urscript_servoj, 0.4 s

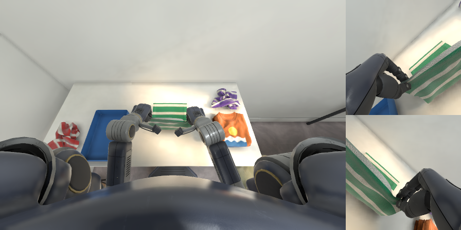R joints -8 -18 -19 130 -16 -68 13, 362 -87 194, 16 3 -99, 97 17 16, 0, tips 15 35 124, 21 49 125, 4 49 126, -13 47 121, -28 49 109. L joints 23 -21 -35 135 -9 -71 -5, 363 121 218, 16 -2 -99, -97 17 -16, 0, tips 18 -40 125, 21 -51 126, 9 -54 127, -13 -47 122, -27 -49 110. Torso joints 704. Base. Head 0 62. Camera 94 0 746, 47 0 -88, 0 -100 0
servoj([-0.1331, -0.3069, -0.3270, 2.2652, -0.2857, -1.1801, 0.2329]) # right
rq_move(255) # right
set_thumb([0.015, 0.035, 0.124]) # right
set_index([0.021, 0.049, 0.125]) # right
set_middle([0.004, 0.049, 0.126]) # right
set_ring([-0.013, 0.047, 0.121]) # right
set_little([-0.028, 0.049, 0.109]) # right
servoj([0.4031, -0.3601, -0.6063, 2.3547, -0.1533, -1.2390, -0.0959]) # left
rq_move(255) # left
set_thumb([0.018, -0.040, 0.125]) # left
set_index([0.021, -0.051, 0.126]) # left
set_middle([0.009, -0.054, 0.127]) # left
set_ring([-0.013, -0.047, 0.122]) # left
set_little([-0.027, -0.049, 0.110]) # left
set_torso([0.704])
set_base([0.000, 0.000, 0.0000])
set_head([-0.0009, 1.0808])

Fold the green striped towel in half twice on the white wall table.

servoj([-0.1047, -0.1503, -0.3135, 2.1335, -0.2239, -1.2549, 0.2288]) # right
set_thumb([0.020, 0.072, 0.105]) # right
set_index([0.018, 0.027, 0.114]) # right
set_middle([0.005, 0.037, 0.119]) # right
set_ring([-0.013, 0.047, 0.122]) # right
servoj([0.4393, -0.1274, -0.6583, 2.1929, -0.1043, -1.3473, 0.0159]) # left
rq_move(253) # left
set_thumb([0.021, -0.078, 0.103]) # left
set_index([0.018, -0.027, 0.114]) # left
set_middle([0.005, -0.038, 0.119]) # left
